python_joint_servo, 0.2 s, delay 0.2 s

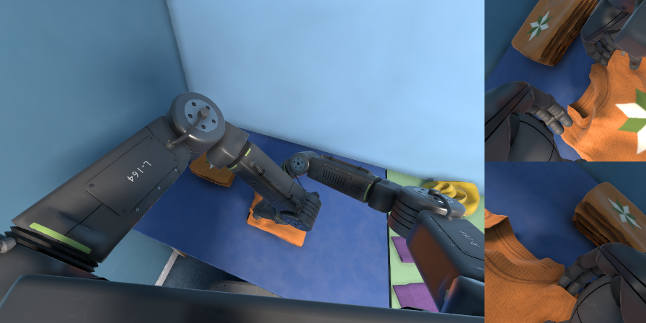R joints 51 29 -83 71 89 -42 -45, 492 -67 805, -9 -3 -100, 25 97 -5, 37, tips 13 15 104, 18 64 105, 3 64 105, -11 64 102, -23 66 91. L joints 85 -14 -128 93 74 -81 166, 357 -66 873, -10 -11 -99, -61 -78 15, 36, tips 13 -15 104, 18 -64 105, 4 -64 105, -10 -64 102, -23 -66 92. Torso joints 824. Base. Head 5 54. Camera 127 4 1484, 58 5 -81, 8 -100 0
right.servo_j([0.889, 0.502, -1.455, 1.247, 1.561, -0.736, -0.780])
right.gripper.move(0.037)
right.move_thumb(0.013, 0.015, 0.104)
right.move_index(0.018, 0.064, 0.105)
right.move_middle(0.003, 0.064, 0.105)
right.move_ring(-0.011, 0.064, 0.102)
right.move_little(-0.023, 0.066, 0.091)
left.servo_j([1.481, -0.245, -2.241, 1.620, 1.286, -1.412, 2.899])
left.gripper.move(0.036)
left.move_thumb(0.013, -0.015, 0.104)
left.move_index(0.018, -0.064, 0.105)
left.move_middle(0.004, -0.064, 0.105)
left.move_ring(-0.010, -0.064, 0.102)
left.move_little(-0.023, -0.066, 0.092)
torso.move(0.824)
base.move(0.000, 0.000, 0.000)
head.move(0.080, 0.949)

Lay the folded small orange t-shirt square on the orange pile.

right.servo_j([0.889, 0.491, -1.457, 1.236, 1.558, -0.737, -0.779])
right.gripper.move(0.057)
right.move_thumb(0.013, 0.004, 0.104)
right.move_index(0.018, 0.075, 0.105)
right.move_middle(0.004, 0.078, 0.105)
right.move_ring(-0.011, 0.076, 0.102)
right.move_little(-0.023, 0.076, 0.091)
left.gripper.move(0.037)
left.move_thumb(0.013, -0.014, 0.104)
left.move_little(-0.023, -0.066, 0.091)
